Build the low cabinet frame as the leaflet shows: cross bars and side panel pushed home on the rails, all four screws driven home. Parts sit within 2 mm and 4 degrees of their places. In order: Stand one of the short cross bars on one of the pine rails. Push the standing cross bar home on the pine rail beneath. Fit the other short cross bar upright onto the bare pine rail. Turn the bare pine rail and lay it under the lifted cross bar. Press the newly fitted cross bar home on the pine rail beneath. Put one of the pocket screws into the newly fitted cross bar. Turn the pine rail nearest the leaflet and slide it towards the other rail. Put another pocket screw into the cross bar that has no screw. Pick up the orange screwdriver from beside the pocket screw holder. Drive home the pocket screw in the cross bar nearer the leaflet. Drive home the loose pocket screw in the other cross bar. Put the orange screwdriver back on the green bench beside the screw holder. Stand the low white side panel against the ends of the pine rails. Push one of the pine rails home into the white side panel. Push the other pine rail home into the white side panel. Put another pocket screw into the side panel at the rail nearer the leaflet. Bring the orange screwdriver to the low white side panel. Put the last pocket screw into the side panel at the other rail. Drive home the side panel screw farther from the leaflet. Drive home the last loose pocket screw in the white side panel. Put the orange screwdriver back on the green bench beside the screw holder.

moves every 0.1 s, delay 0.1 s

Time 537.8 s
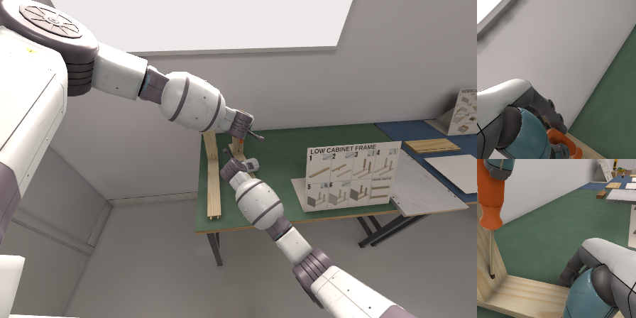C546 R508678408481583552594500534034t522520653i522594655m509555579e557648275 L504630419483592535467528410010t526456652i536422656m508430653e415522339 E502546

L498503499503480493500
L499501498503479492500t497473490
L500498498502483495500
L501494497501489497500
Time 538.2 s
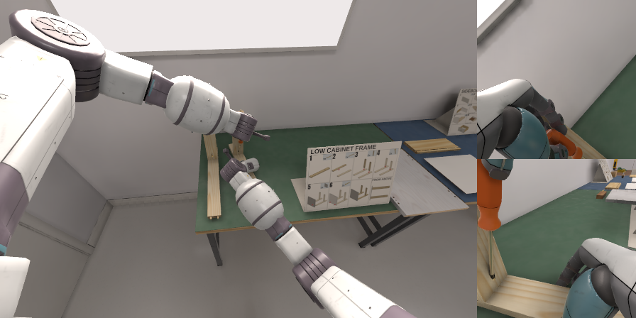C546 R508678407481583552594500534034t521520653i522594655m509555579e557648275 L503629418484593534488532406010t523456652i536423656m508429653e416526340 E502546

L502490494501491497500
L500487489502484493500
L499487484504473487500
L496491483505460481500t502473489m500512494
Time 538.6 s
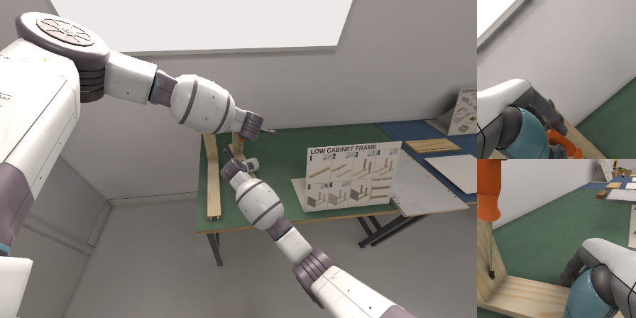C546 R508677407481583552594500534034t521520653i521594655m509555579e557648275 L503625416485593533507535406010t521456653i536424656m508428654e418526340 E502546

L494495486505450477500
L492500490503445474500
L491503494502444474500
L489503497501445474500e512529503
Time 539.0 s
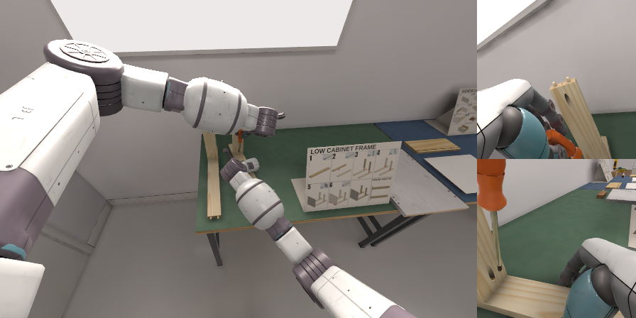C546 R508678407481583552594500534034t521520653i522594655m509555579e557648275 L502622410494594532570527434010t521456652i536424656m508428653e422537342 E502546

L490503497500445474500e509525502
L491501499498445474500t503473489
L492503499496445474500
L493501500495446474500
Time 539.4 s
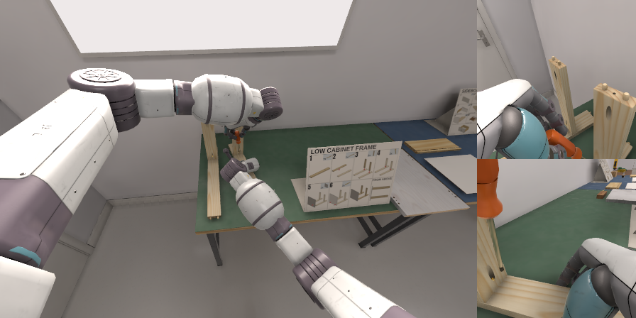C546 R508677407481583552594500534034t521520653i522594655m509555579e557648275 L498622408506594533600493502010t521456652i536424656m508428653e424548342 E502546

L494502500494446474500
L495501501494447475500
L496501502493447476500
L498500503493447476500
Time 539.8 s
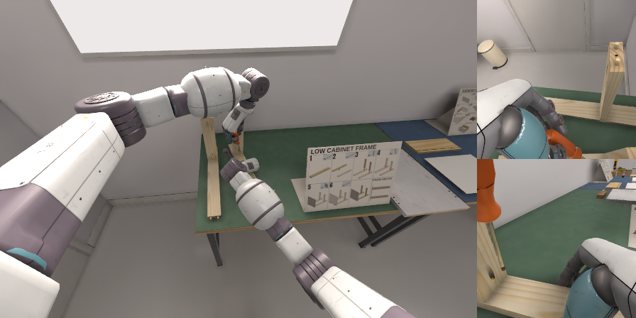C546 R508677407481583552594500534034t521520653i522594655m509555579e557648275 L496623408514593534564465568010t521456652i536424656m508428653e421560340 E502546

Rt502529494 L499500503493446477500t504473489
L501499503493446478500
L503498503493447479500
L504498503494447480500
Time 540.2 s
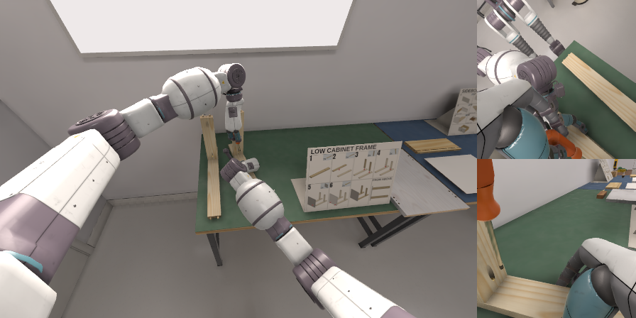C546 R508677407481583552594500534034t521520653i522594655m509555579e557648275 L497622409515591538489464592010t521456652i536423656m508428653e413570336 E502546

L506499503495446482500
L507499503496447483500
L509498503497448484500
L510498503498450485500e476525478
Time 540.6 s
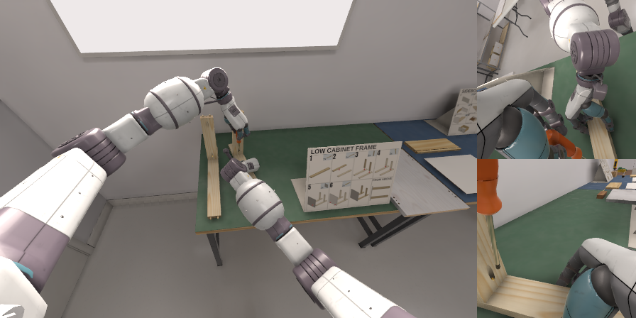C546 R508677407481583552594500534034t521520653i522594655m509555579e557648275 L499622411507591540422480560010t522456652i536423656m508428653e401580329 E502546

L512499502499452486500e492541477
L512501504501456489500e509552479
L512504507501461493500e517542486
L509506511502473497500t505473489i495519493m500513494
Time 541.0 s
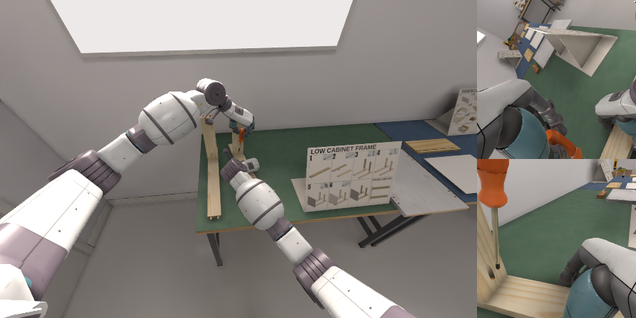C546 R508677407481583552594500534034t521521653i522594655m509555579e558648275 L502622412496592539400496498010t522456652i536423656m508428653e398594321 E502546

L502508513502487499500
L498510510
hold
hold
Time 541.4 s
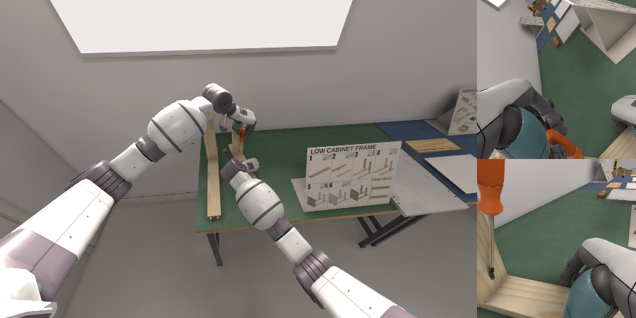C546 R508678407481583552594500534034t521520653i522594655m509555579e557648275 L503625416489592537403499474010t522456652i536423656m508428653e402600320 E502546

hold
hold
hold
L500501501
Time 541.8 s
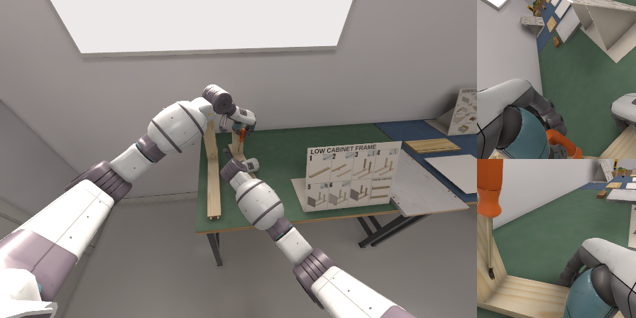C546 R508678407481583552594500534034t521520653i522594655m509555579e557648275 L504625417489592538403499474010t522456652i536423656m508428653e402600320 E502546

L499505504499499499500
L498508507498498499500
L497509506498499499500
L498507504
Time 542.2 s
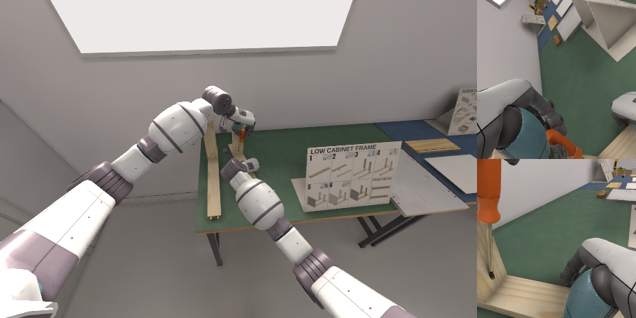C546 R508678407481583552594500534034t521520653i522594655m509555579e557648275 L503627418489593536404499473010t522456652i536423656m508428653e402601320 E502546

L499506502
L500505502
Rt503529494 L500505502499504501500
L500506502499510503500
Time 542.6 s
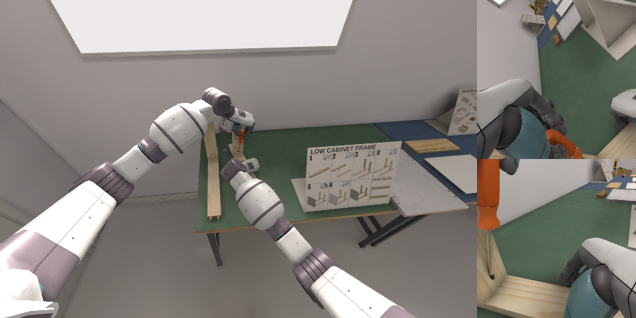C546 R508678407481583552594500534034t521520653i522594655m509555579e557648275 L503629419490593536404500473010t522456652i536423656m508428653e403601320 E502546

L499506503498517506500
L499506503497523508500
L499506504495531511500
L500506504494537513500
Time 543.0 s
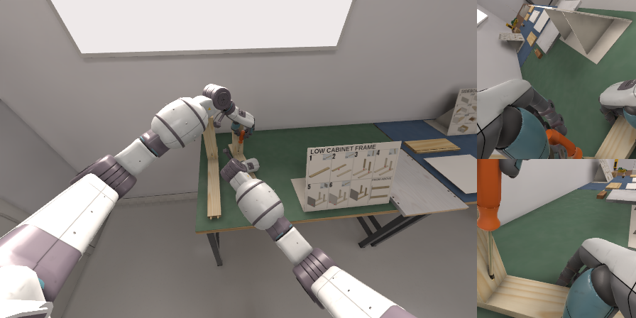C546 R508678408481583552594500534034t522520653i522594655m509555579e557648275 L503629420491593536400491499010t522456652i536423656m508428653e405597324 E502546

L500505504494540514500
L501506504494541514500
L501506504494541514500i495522492m500509495
L501506503494541515500t496474489m500507496
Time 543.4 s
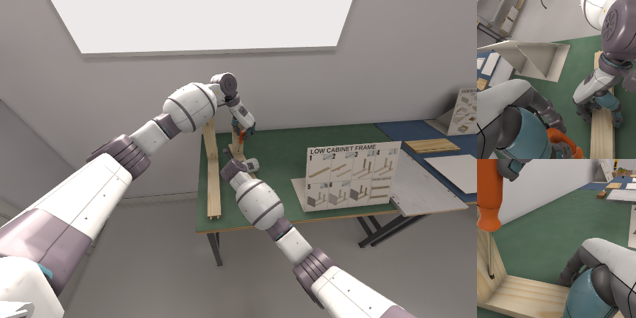C546 R508678408481583552594500534034t522520653i522594655m509555579e557648275 L504629420494594534418476551009t529456652i535421656m508432652e417586333 E502546

L501506503494541515500
L501506503494542515500
L502507503494542515500t493474490i497524492m501506497e553468513
L501507502495539514500e547471510
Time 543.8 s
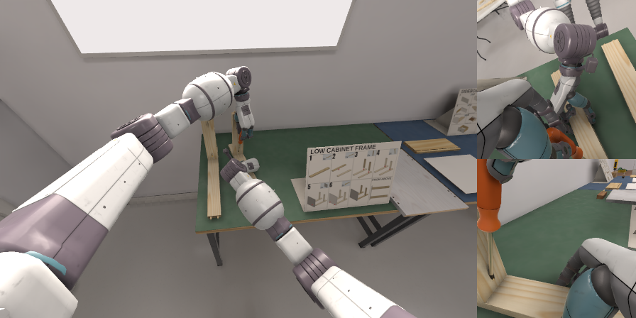C546 R508678408481583552594500534034t522520653i522594655m509555579e557649275 L504629420495595530464470588009t530455652i534420656m507432652e435574340 E502546

L500506503497526510500
Lt491474490
Lt495474490i496521493m500508496
hold
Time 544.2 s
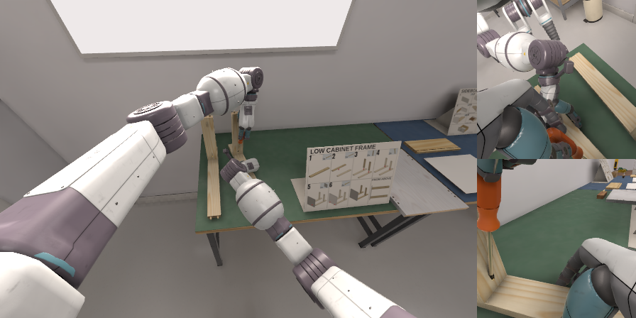C546 R508678408481583552594500535034t522520653i522594655m509555579e557648275 L504629420493595529494470595009t530456652i535421656m508432652e447566343 E502546

hold
L499505501501488496500
L498503501503475492500
L496501501503470490500
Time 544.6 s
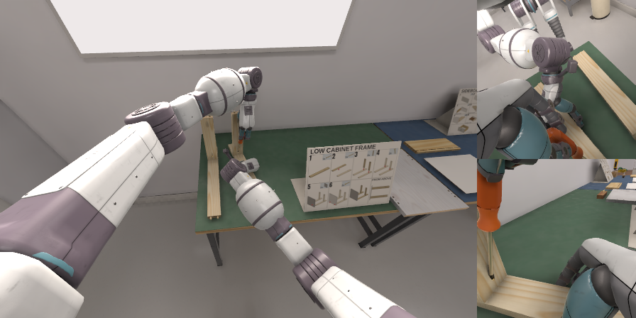C546 R507678407481583552594500535034t522520653i522594655m509555579e557648275 L504629420493595530483470594009t529456652i536421656m509431652e445566342 E502546

L496500501503473490500t498480493i497516496m500507497
L499500500502483493500t501493498i499505499m500503499
Lt502500500i500499500m500501500
L501501500500499499500i499498500m500500499
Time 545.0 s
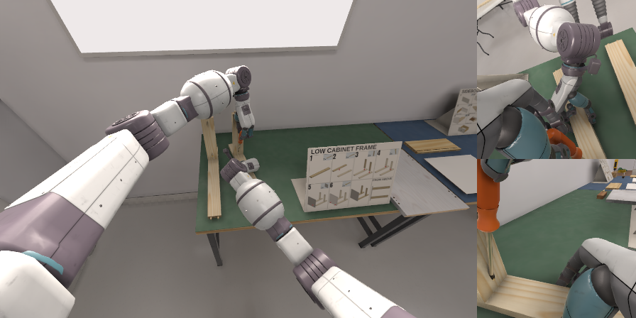C546 R508677407481583552594500534034t522520653i522594655m509555579e558649275 L504629420493595531452469582011t527457653i537421656m509430653e433571340 E502546

Lt502500499m500500499
Lt501500499i499499499m500499499
Lt501502499i499497499m500498499
Lt498506500i499496499m500492500
